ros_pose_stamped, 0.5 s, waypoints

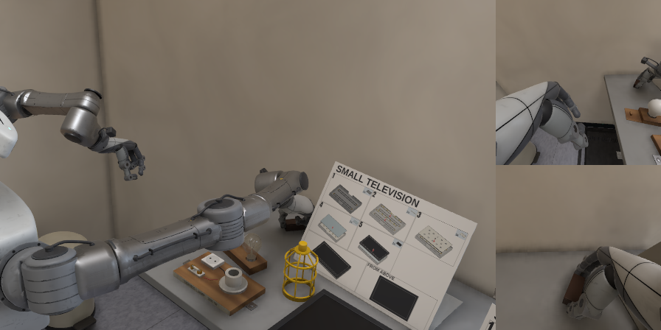R 911 -99 23, 17 30 -94, 86 -50 0, 52, tips 13 15 134, 26 83 135, 7 83 136, -11 44 70. L 543 185 188, 19 -42 -89, -89 -45 3, 5, tips 17 -35 122, 19 -66 124, 7 -47 80, -11 -43 71. Camera -245 -1097 1010, 61 64 -46, 74 -67 4
right_pose: {position: {x: 0.9115, y: -0.0988, z: 0.0233}, orientation: {x: -0.854, y: -0.490, z: -0.152, w: 0.088}}
right_gripper: {position: 0.0520}
right_thumb: {thumb_x: 0.0128, thumb_y: 0.0152, thumb_z: 0.1341}
right_index: {index_x: 0.0255, index_y: 0.0833, index_z: 0.1353}
right_middle: {middle_x: 0.0069, middle_y: 0.0834, middle_z: 0.1356}
right_ring: {ring_x: -0.0108, ring_y: 0.0436, ring_z: 0.0704}
left_pose: {position: {x: 0.5432, y: 0.1851, z: 0.1877}, orientation: {x: 0.830, y: -0.505, z: 0.196, w: 0.135}}
left_gripper: {position: 0.0048}
left_thumb: {thumb_x: 0.0172, thumb_y: -0.0353, thumb_z: 0.1221}
left_index: {index_x: 0.0186, index_y: -0.0660, index_z: 0.1242}
left_middle: {middle_x: 0.0070, middle_y: -0.0465, middle_z: 0.0801}
left_ring: {ring_x: -0.0112, ring_y: -0.0431, ring_z: 0.0708}

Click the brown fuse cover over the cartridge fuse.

right_pose: {position: {x: 0.9108, y: -0.0988, z: 0.0576}, orientation: {x: -0.854, y: -0.490, z: -0.152, w: 0.088}}
right_gripper: {position: 0.0351}
right_thumb: {thumb_x: 0.0150, thumb_y: 0.0457, thumb_z: 0.1270}
right_index: {index_x: 0.0245, index_y: 0.0672, index_z: 0.1323}
right_middle: {middle_x: 0.0061, middle_y: 0.0674, middle_z: 0.1312}
right_ring: {ring_x: -0.0107, ring_y: 0.0437, ring_z: 0.0644}
left_pose: {position: {x: 0.5433, y: 0.1851, z: 0.1877}, orientation: {x: 0.830, y: -0.505, z: 0.196, w: 0.135}}
left_gripper: {position: 0.0043}
left_thumb: {thumb_x: 0.0175, thumb_y: -0.0361, thumb_z: 0.1224}
left_index: {index_x: 0.0185, index_y: -0.0657, index_z: 0.1242}
left_middle: {middle_x: 0.0070, middle_y: -0.0466, middle_z: 0.0803}
left_ring: {ring_x: -0.0112, ring_y: -0.0437, ring_z: 0.0704}
